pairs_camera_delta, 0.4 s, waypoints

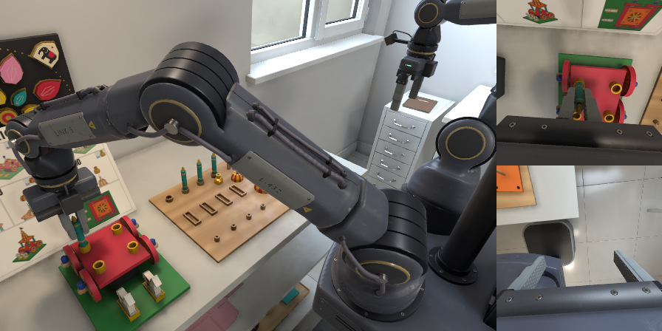R 434 -182 881, -3 82 57, 71 -39 59, 110. L -343 130 638, -3 83 56, 71 -38 59, 13. Base. Camera 600, 3 -82 -57

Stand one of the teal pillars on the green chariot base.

R: position x=+0 y=+0 z=+0 | L: position x=+0 y=+7 z=+4 rotation rx=+0.2 ry=-0.1 rz=+0.0 grip=-13 | base forward=+0 left=+0 turn_left=+0.0
